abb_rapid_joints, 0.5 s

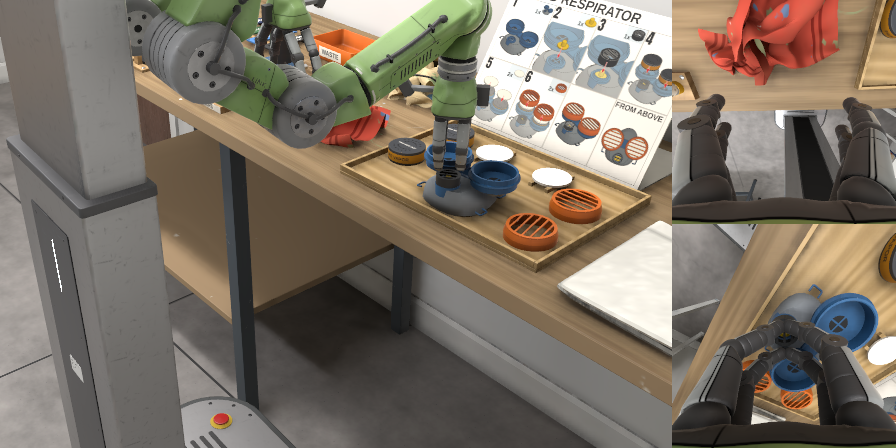R joints 5 -37 79 71 119 149 73, 416 -226 92, 0 0 -100, 75 66 0, 0, tips 18 -6 146, 18 6 147, -18 7 146, -18 -5 146. L joints -9 -56 94 80 105 164 -156, 358 153 146, 0 0 -100, 0 -100 0, 126, tips 18 74 147, 18 -74 147, -18 -74 147, -18 74 147. Torso joints 744. Base. Camera -506 -1108 716, 53 68 -51, 79 -61 0
T_ROB_R: MoveAbsJ [4.8,-36.6,79.1,71.0,119.0,149.1,73.0], vmax, fine, tool0;
T_ROB_R: g_MoveTo 0.0;
T_ROB_R: Set_thumb [18.1,-5.6,146.5];
T_ROB_R: Set_index [18.4,6.0,146.7];
T_ROB_R: Set_middle [-18.4,7.2,145.8];
T_ROB_R: Set_ring [-18.4,-4.7,145.9];
T_ROB_L: MoveAbsJ [-9.1,-55.5,93.6,80.3,105.3,164.5,-155.7], vmax, fine, tool0;
T_ROB_L: g_MoveTo 126.1;
T_ROB_L: Set_thumb [18.4,74.0,146.6];
T_ROB_L: Set_index [18.4,-74.1,146.5];
T_ROB_L: Set_middle [-18.4,-74.1,146.5];
T_ROB_L: Set_ring [-18.4,74.1,146.5];
Set_torso [744.5];
Set_base [0.0,0.0,0.0];

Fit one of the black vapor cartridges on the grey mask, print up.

T_ROB_R: MoveAbsJ [4.8,-36.8,79.8,70.6,118.5,149.6,72.5], vmax, fine, tool0;
T_ROB_R: g_MoveTo 21.4;
T_ROB_R: Set_thumb [18.1,-18.6,146.5];
T_ROB_R: Set_index [18.4,19.0,146.7];
T_ROB_R: Set_middle [-18.4,19.2,146.8];
T_ROB_R: Set_ring [-18.4,-18.7,146.9];
T_ROB_L: MoveAbsJ [-9.1,-55.4,93.3,80.4,105.3,164.4,-155.6], vmax, fine, tool0;
